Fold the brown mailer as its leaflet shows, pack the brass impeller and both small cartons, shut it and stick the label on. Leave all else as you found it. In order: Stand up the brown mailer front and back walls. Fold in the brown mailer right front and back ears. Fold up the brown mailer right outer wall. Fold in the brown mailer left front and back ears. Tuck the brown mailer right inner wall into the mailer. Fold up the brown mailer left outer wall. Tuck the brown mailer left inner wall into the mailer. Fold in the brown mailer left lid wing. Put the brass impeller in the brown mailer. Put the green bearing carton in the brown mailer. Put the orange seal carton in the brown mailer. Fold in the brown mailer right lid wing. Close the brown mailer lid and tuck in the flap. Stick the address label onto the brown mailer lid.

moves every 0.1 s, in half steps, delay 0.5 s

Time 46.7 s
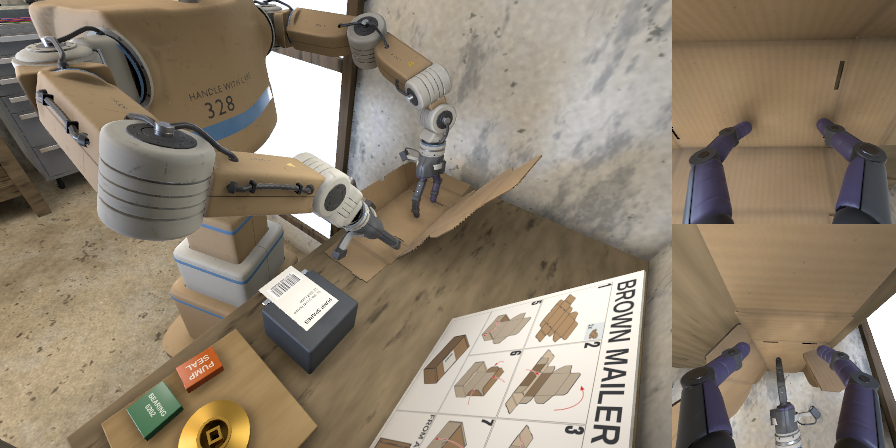C541 R531620375545574549426500567079t500452646i500547647e458543312 L568624418512599488565501576076t500547646i500454647e521538463

R496476553
R488474555
R496478553
R510480557 Lt500500501
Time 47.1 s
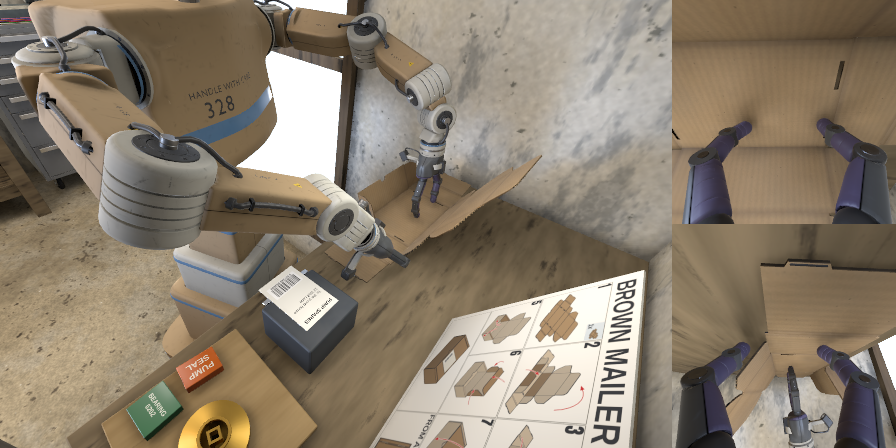C541 R536622374545574550426500567079t500452646i500547647e460545315 L568624418512599488565501576076t500547646i500454646e520538463

R523488551
R532494546i500501499
R535496544
R530498536
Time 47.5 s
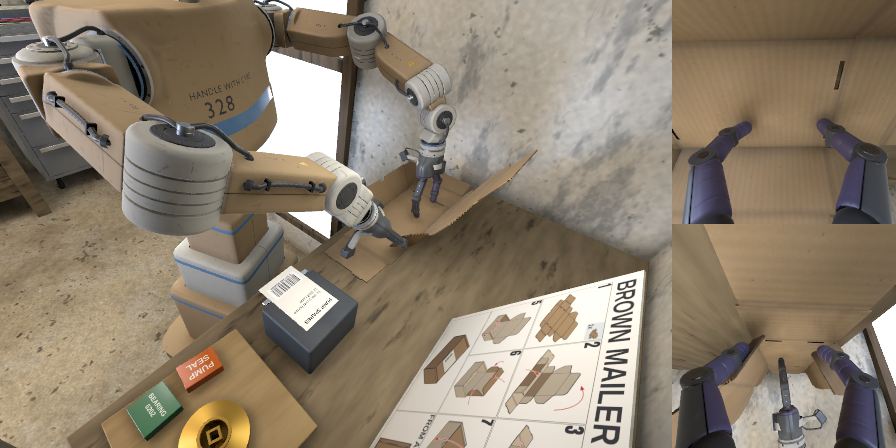C541 R535617386545574549426500567080t500451646i500547647e463543318 L568624418512599488565501576076t500547646i500454646e520538463

R501498506
R472498472 Li500497501
R450500446e463492445
R444500440i500502500e453488439 Lt500501500
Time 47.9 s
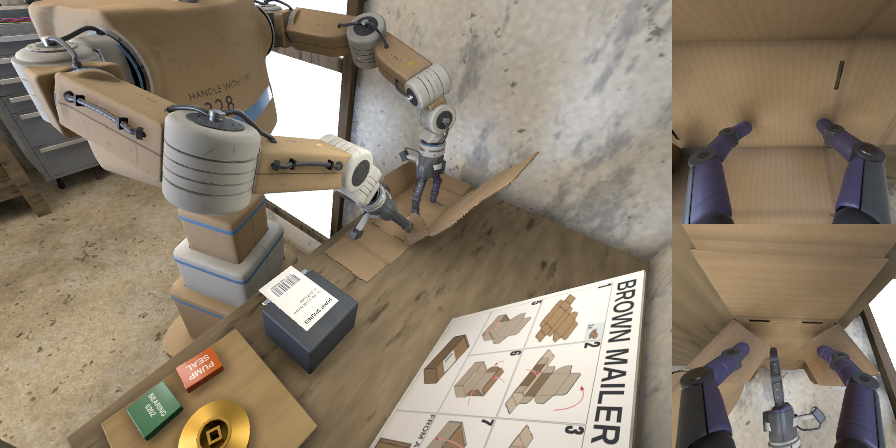C541 R542616396545574550426500567079t500452646i500547646e470543327 L568624418512599488565501576076t500546646i500454646e520538463

R462498462i500501500
hold
Li500497502
hold
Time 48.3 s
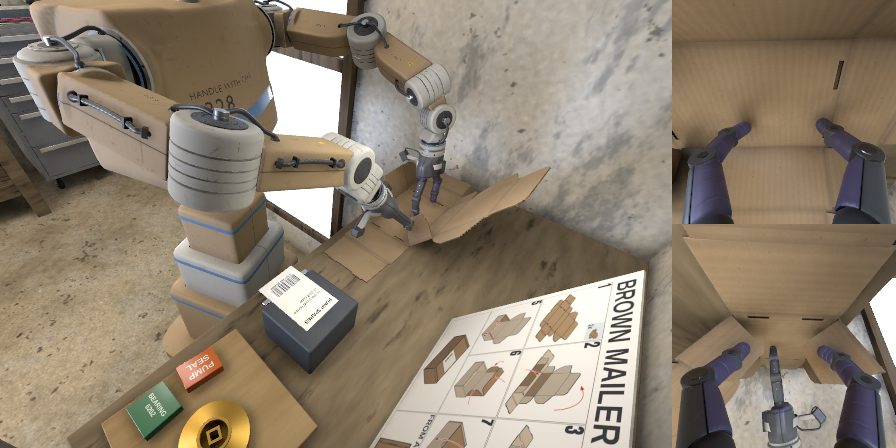C541 R537616391545574549426500567079t500452646i500548646e467543322 L568624418513599489565501576076t500546646i500453646e520538463

hold
R485500486492500510500t500492500i500507500
R471502470481500518500t500479500i500519500
R466502466475500521500t500475500i500524501
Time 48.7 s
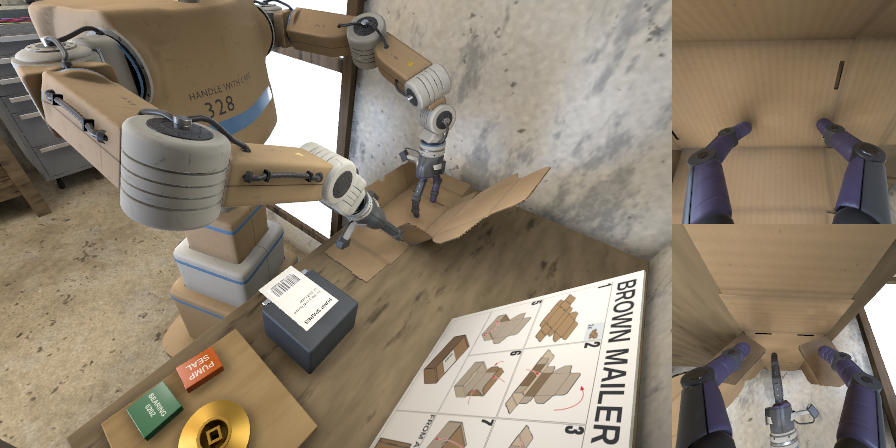C541 R532616386545574549426500567080t500452646i500548646e463542317 L568624418513599488565501576076t500546646i500454646e520538463

R465502467475500521500t500483500i500519500
R465502467476500523500t500493500
R466502466476500523500t500498500
R466502466475500521500
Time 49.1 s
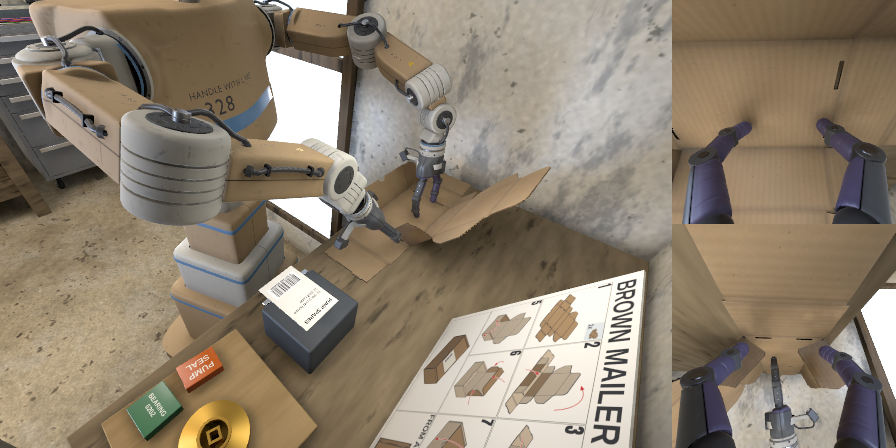C541 R529617382540580544426500567095t500444647i500555647e463539317 L568624418512599488565501576076t500546646i500454647e520538463

R468504470479498519500
R480502482486500513500
hold
hold
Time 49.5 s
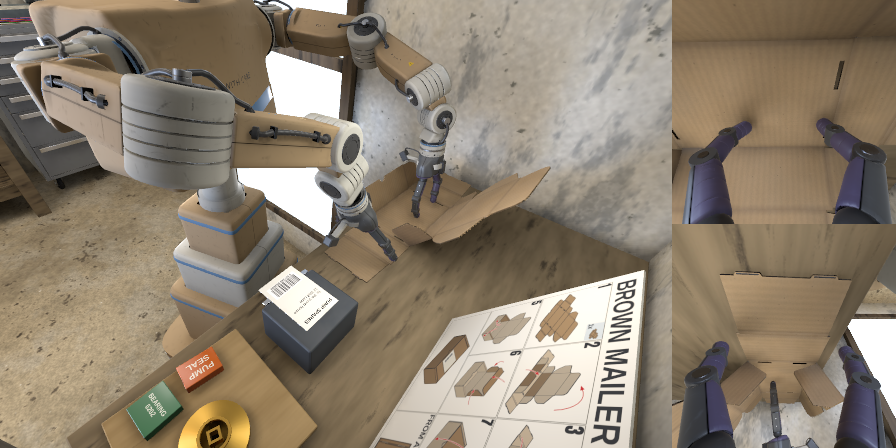C541 R522618374526592529426500567126t500426647i500574647e465531321 L568624418512599488565501576076t500546646i500454647e520538463

hold
R501514502
R503530501
R500528500 Li500498501
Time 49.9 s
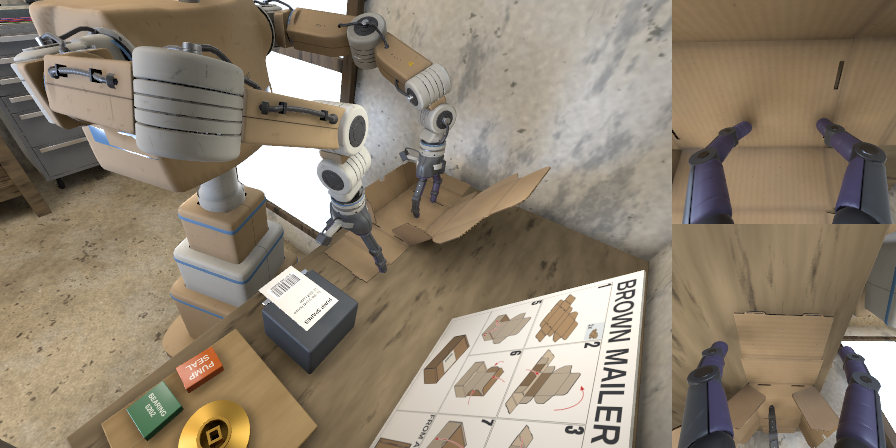C541 R517619369518596519426500567126t500425646i500574647e467528324 L568624418512599488565501576076t500546646i500454647e520538463

R498518501
R498510501
hold
hold
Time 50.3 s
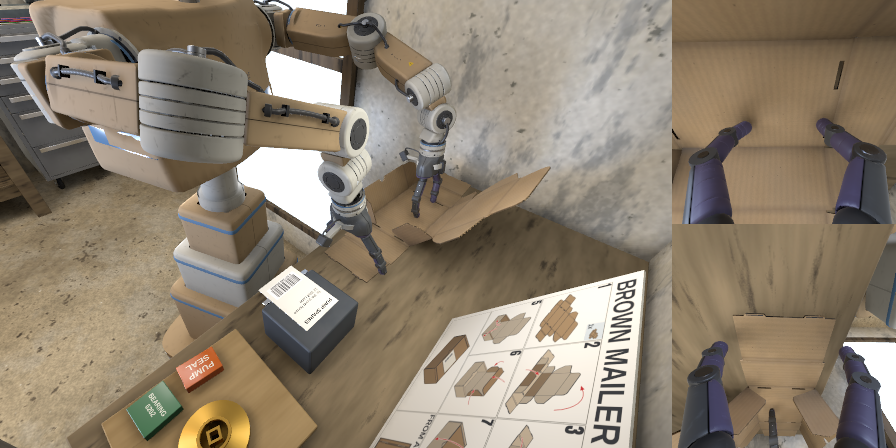C541 R517623369517597519426500567126t500425646i500574647e468531324 L568624418512599488565501576076t500546646i500454647e520538463

Rt500512500i500488500
hold
Rt500512500i500487500
Rt500511501i500486501
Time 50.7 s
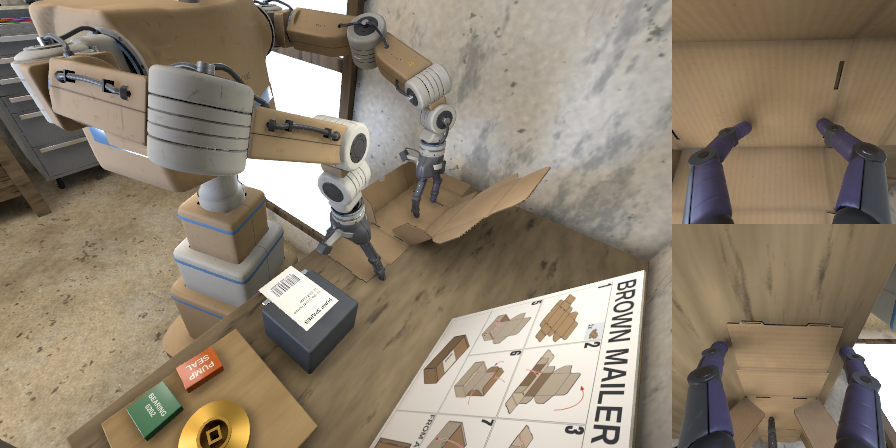C541 R517625369518596519426500567126t500425646i500574646e468532324 L568624418512599488565501576076t500546646i500454646e520538463

Rt500510501i500498501
Rt500510501
Rt500500501i500491502
Rt500503502i500483502
Rt500504502i500482502
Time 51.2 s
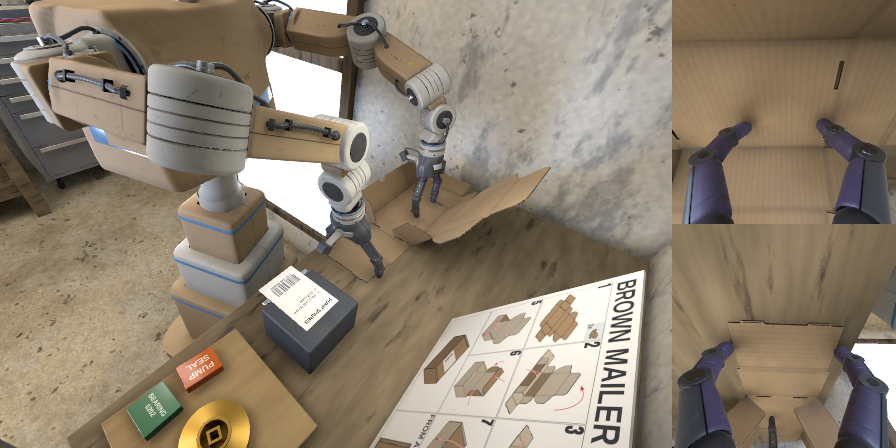C541 R518625369518596519426500567116t500434645i500566645e468532324 L568624418512599488565501576076t500546646i500454646e520538463

Rt500508502i500481502
Rt500510502i500482502
Rt500511501i500482501
Rt500512501i500480501 Lt500500499
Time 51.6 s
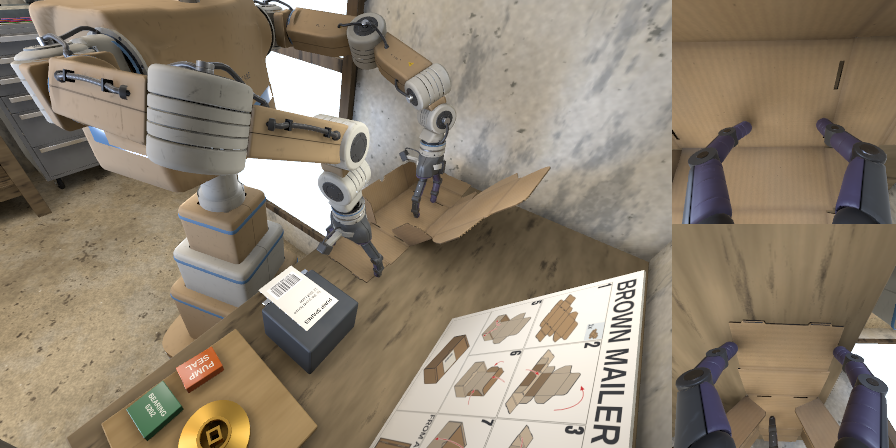C541 R517625369518596519426500567112t500435646i500564646e468532324 L568624418512599488565501576076t500546646i500454646e520538463

Rt500512501i500479501
R500504500t500510501i500478501
Rt500510501i500477501
Lt500500501
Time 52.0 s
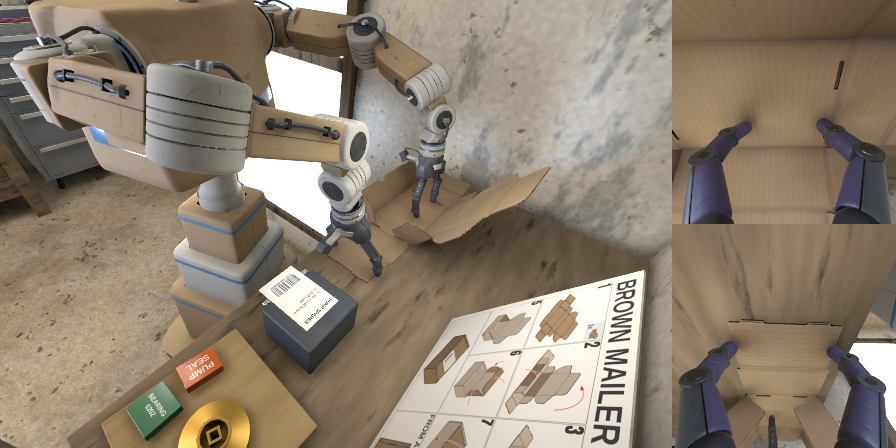C541 R518625369518596519426500567105t500438647i500559646e468532324 L568624418512599488565501576076t500546646i500454646e520538463

R499502498
hold
R499504498
R499508498 Lt500500501i500499502
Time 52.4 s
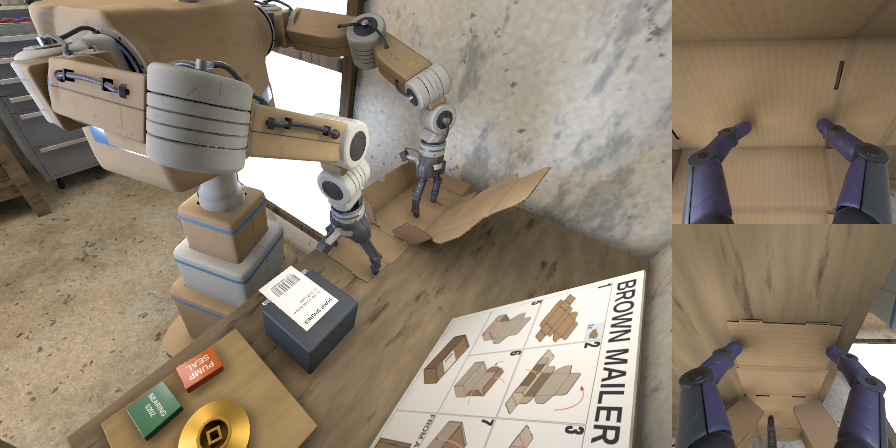C541 R517624370518596519426500567099t500442647i500558646e468532325 L568624418512598488565502576076t500546645i500453646e520538463

R499512498
R499516498
R500512500499500503500
R500500500498500504500 L497518502502500499500i500499501
R503486501496500505500
R504474502e505478513
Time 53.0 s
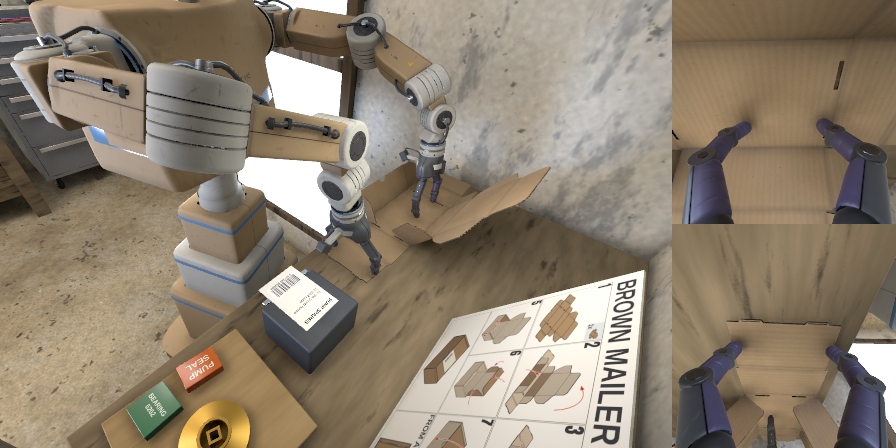C541 R517625370518596520426500567099t500442647i500558646e468532324 L568624418513598488565501576076t500546646i500454646e520538463

R506462506497502502500e506470518
R508456509494502506500
R514450515492500507500 L496516505
R519444521492500507500
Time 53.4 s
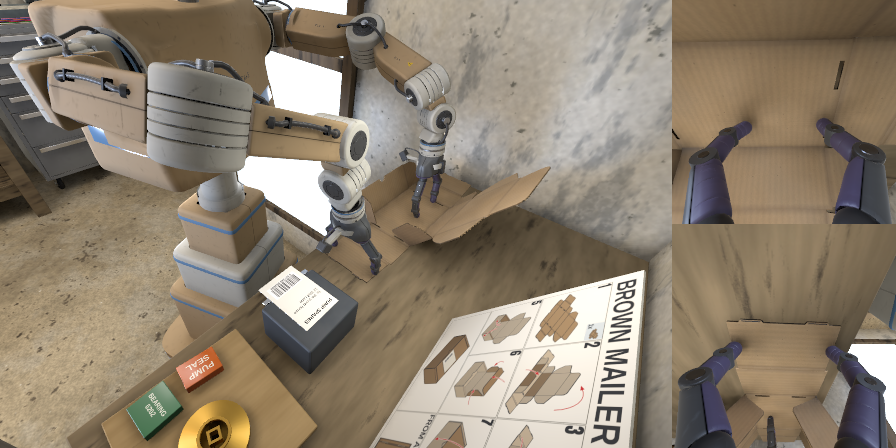C541 R517624370516597518426500567099t500442647i500557647e469531326 L568624418513598488565501576076t500546646i500454647e520538463

R524444525492502507500
R527446531492502507500 Lt500499500
R532450535491500508500
R536456537491500508500
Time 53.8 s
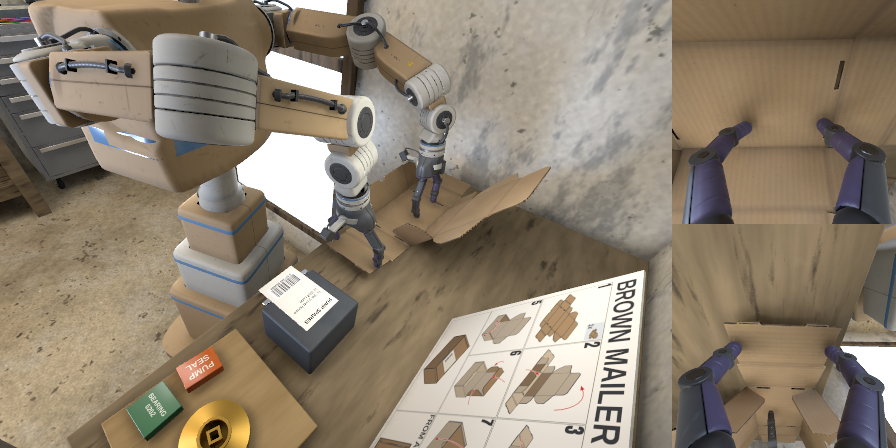C541 R518617371513598514426500567098t500441647i500556647e471524332 L568624418513598488565501576076t500547646i500454647e520538463

R527468531494502506500 Li500498501
R514484515
Rt500513499i500481498
Rt500499498i500511499
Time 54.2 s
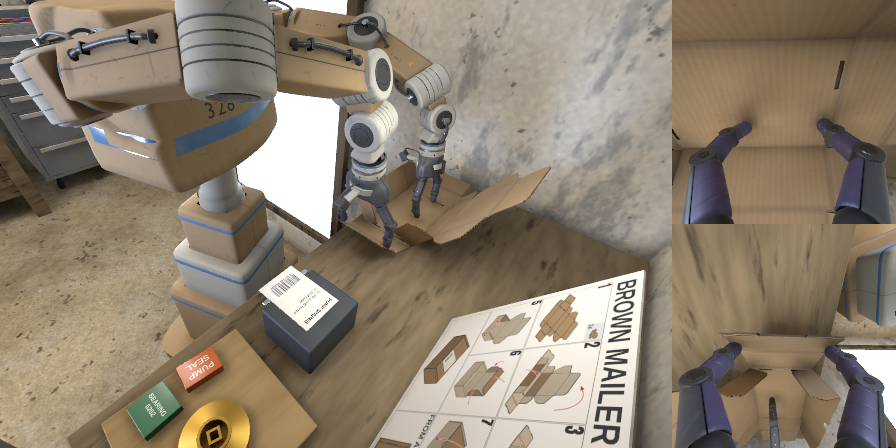C541 R523605376507599508426500567098t500441647i500556647e475518346 L568624418513598488565501576076t500547646i500454647e521538463

Li500500501
L495516503
hold
Rt500499500i500503500 L497498502500500500500
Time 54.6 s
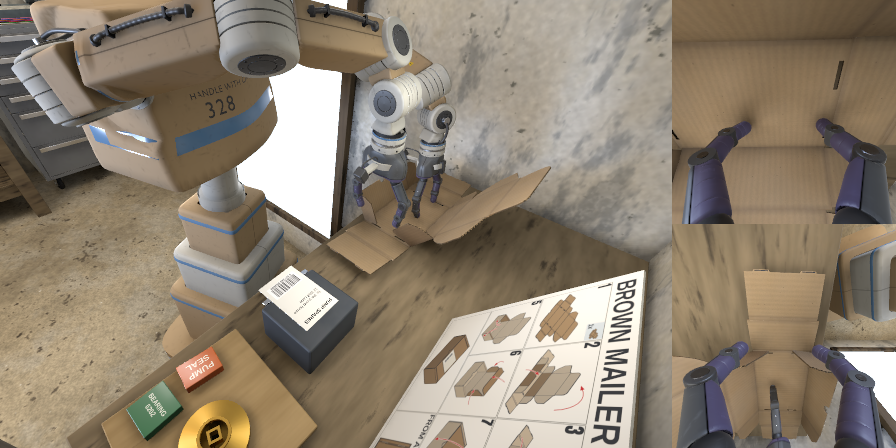C541 R528600380503600504426500567069t500451648i500537647e476517356 L568624418513598488565501576076t500546646i500453646e521538463

hold
hold
Lt500501500i500501500
hold
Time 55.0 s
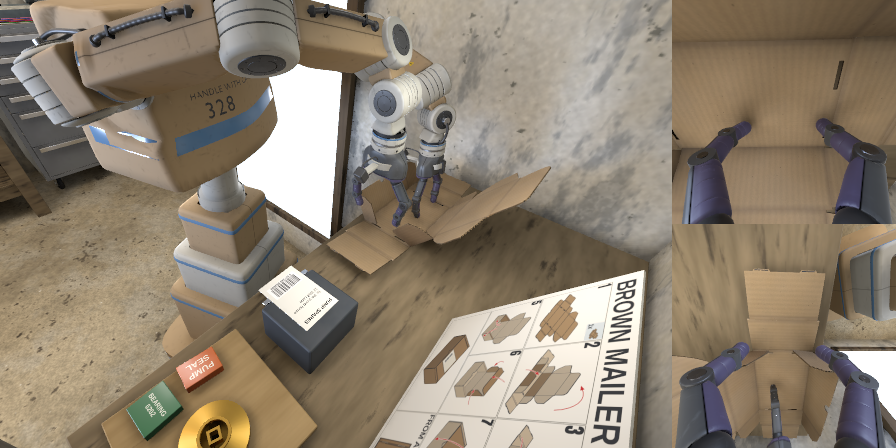C541 R528600380503600504426500567081t500450646i500548646e476517356 L568624418513598488565501576076t500546646i500453646e521538463

Li500500499
R494498501 L493506504t500495500i500507500
R491498501 L490514506501500497500t500490499i500514499
R493498500 L488516507t500489499i500516499
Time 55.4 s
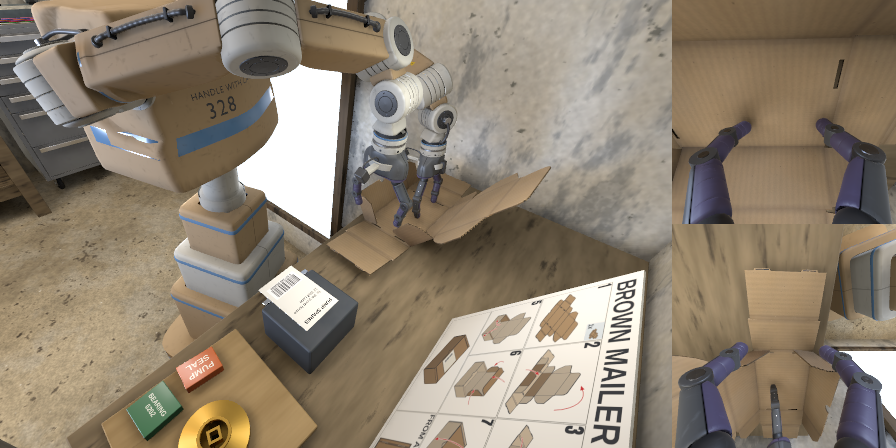C541 R528600380503600504426500567084t500449646i500550646e476516355 L568623418512599488565501576076t500546646i500453647e521538464

L491516508503502501500t500493500i500512500
R498498501 Lt500498501i500506501
Lt500500501i500503501
Rt500499500i500502500 Lt500502501i500501501
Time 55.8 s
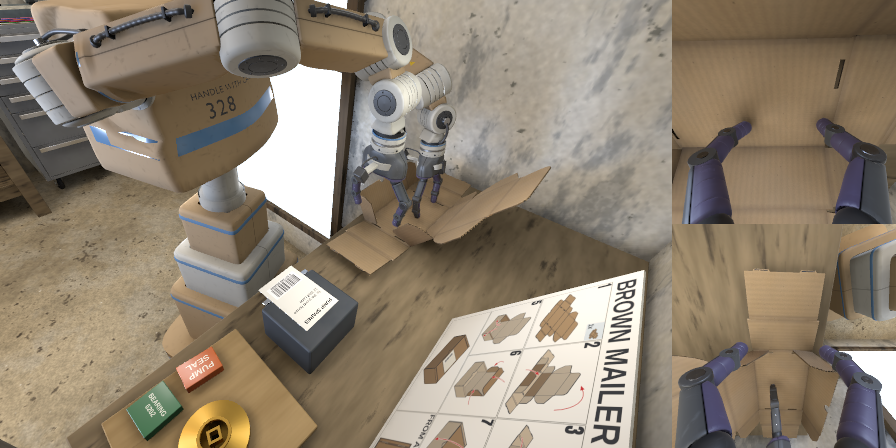C541 R527600380503600504426500567084t500449646i500550647e476516355 L568624418514598487565501576074t500545646i500454646e521537465

Rt500487500i500514500 Li500500501
Rt500475500i500525500 Lt500503500i500499501
Rt500477499i500523499
Rt500488499 Li500498501
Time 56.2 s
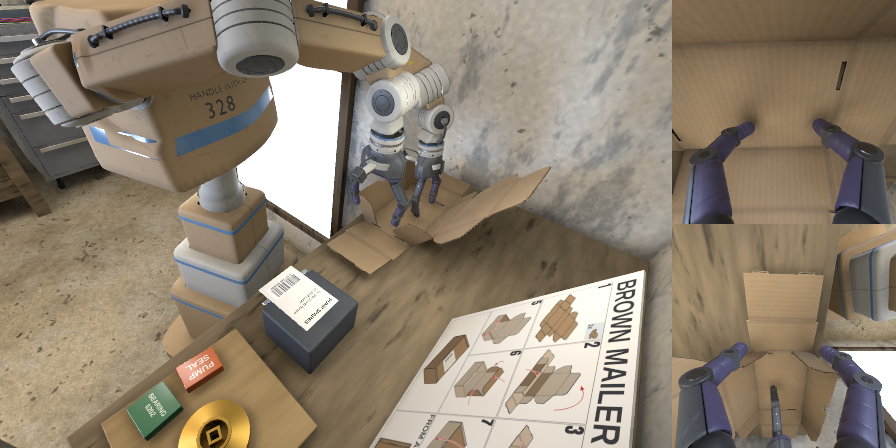C541 R527600380503600504426500567084t500449646i500550647e476516355 L567624418514598488565500576067t500542646i500458646e521538464

Rt500496499
Lt500503501
Lt500504501
hold
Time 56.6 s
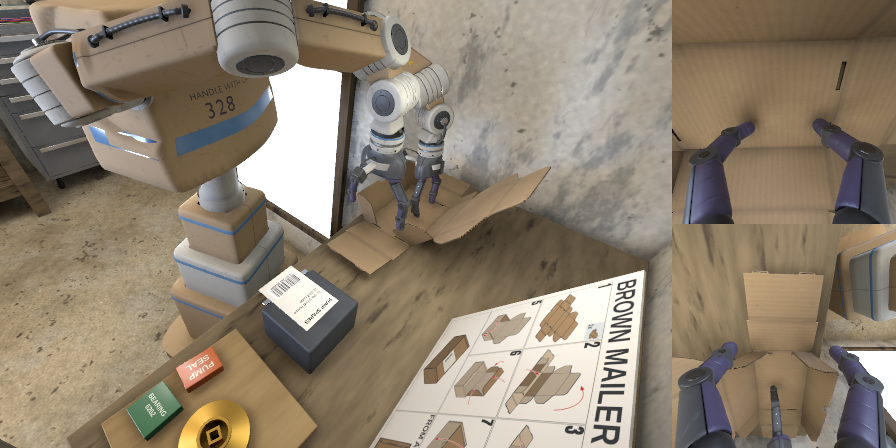C541 R527600380503600504426500567126t500427646i500572647e476516355 L567624418514598488565500576067t500542646i500458646e521538464

hold
Li500497501
hold
hold
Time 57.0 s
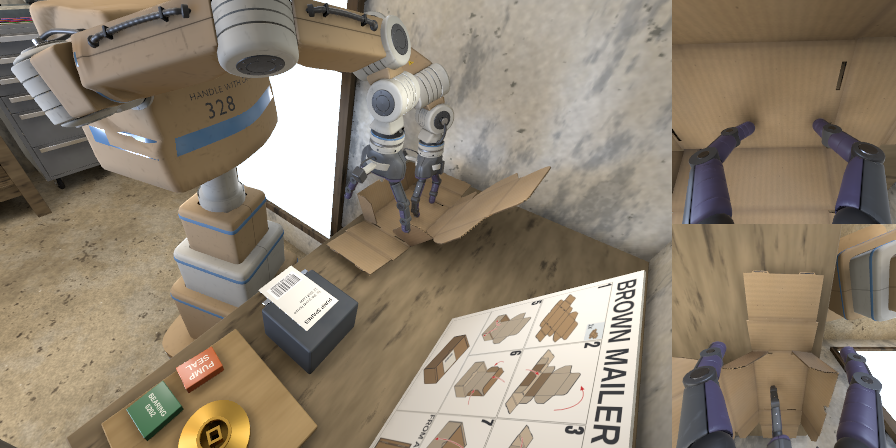C541 R527600380503600504426500567126t500423645i500576646e476516355 L567624418514598488565500576067t500542646i500458646e521538464

R472512491508504490500t500509501i500491501
R446524483517508478500t500514501i500487501
R437524479523510473500t500513500i500487500
R436526482526510473500t500510500i500489500
R439526482524510474500t500506500i500489500
R440526484523510475500t500505500i500489500
R438528485523510475500t500505500i500489500
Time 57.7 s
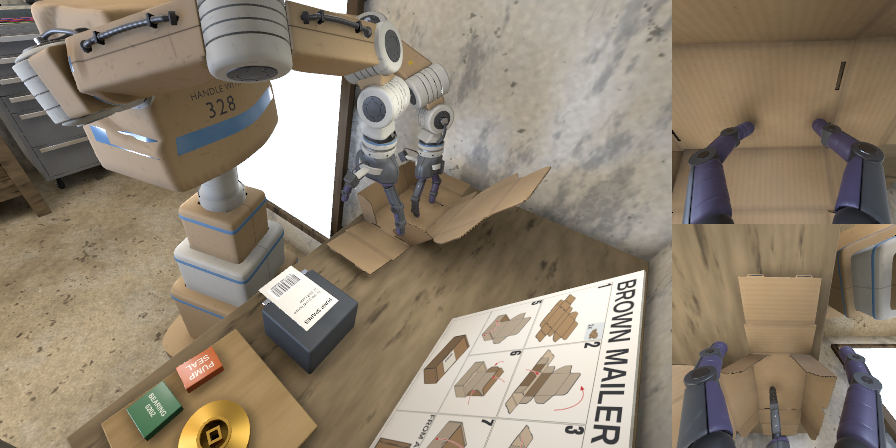C541 R522603378511599510428501570120t500431646i500568647e473518340 L567624418514598488565500576068t500541646i500457645e521538464

R439530487525510476500t500506500i500489500
R446532490525510476500t500507500i500489500e403572429
R457536493519508477500t500508500i500489500e411570450
R474542499511506487500t500508500i500490500
